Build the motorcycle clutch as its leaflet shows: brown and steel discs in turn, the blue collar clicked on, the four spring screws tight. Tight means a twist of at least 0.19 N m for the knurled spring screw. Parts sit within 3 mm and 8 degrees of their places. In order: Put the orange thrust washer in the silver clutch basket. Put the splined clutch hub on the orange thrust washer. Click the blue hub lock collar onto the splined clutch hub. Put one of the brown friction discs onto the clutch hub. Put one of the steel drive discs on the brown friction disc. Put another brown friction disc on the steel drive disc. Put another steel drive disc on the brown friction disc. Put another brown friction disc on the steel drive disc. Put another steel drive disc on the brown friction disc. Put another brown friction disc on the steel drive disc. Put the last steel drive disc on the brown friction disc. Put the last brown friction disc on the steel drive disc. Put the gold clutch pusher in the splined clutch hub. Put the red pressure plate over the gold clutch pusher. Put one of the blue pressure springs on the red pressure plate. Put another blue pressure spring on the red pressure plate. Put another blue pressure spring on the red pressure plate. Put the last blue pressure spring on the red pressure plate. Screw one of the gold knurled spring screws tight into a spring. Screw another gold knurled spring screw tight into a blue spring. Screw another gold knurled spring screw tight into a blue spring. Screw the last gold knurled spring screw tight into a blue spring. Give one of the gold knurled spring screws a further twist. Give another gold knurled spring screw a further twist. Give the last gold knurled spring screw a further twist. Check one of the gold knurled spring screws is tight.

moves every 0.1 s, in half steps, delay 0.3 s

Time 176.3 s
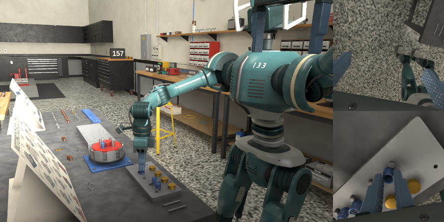C513 R476609472500600500504500600017e490554545 L549502368500600500454500589110e613473396

R458458542500514500500
R438454561500520500500
R428452571500526498500
R420454575500532498500e491468551
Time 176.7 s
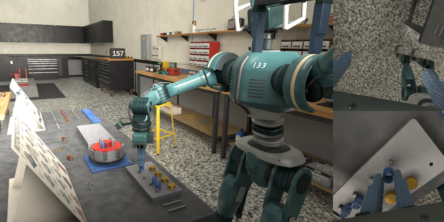C513 R474603474500600500508500600017e489551549 L549502368500600500454500589110e613473396

R419458576500532500500e491468543
R414462574500532502500e496474538
R414468573500532500500e498478527
R412472573500530500500e495474515
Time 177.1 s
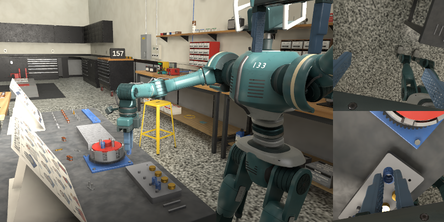C513 R458593489501600500527500596017e487545560 L549502368500600500454500589110e613473396

R411480571502526500500
R421490559502516502500
R436502545500508502500
R462512525
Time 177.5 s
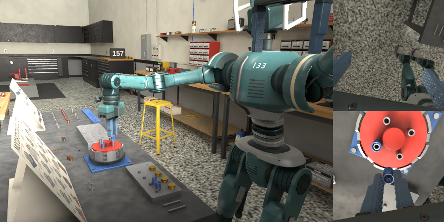C513 R440586505501600499548500588017e486540563 L549502369500600500454500589110e613473396

R487520507
R500518500
hold
hold
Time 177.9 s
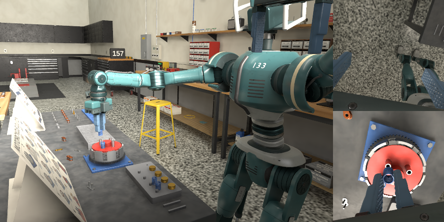C513 R428587513500600499553500585017e486539562 L548502368500600500454500589110e613473396

hold
R498502500
R498506500
R500512500
R500516500
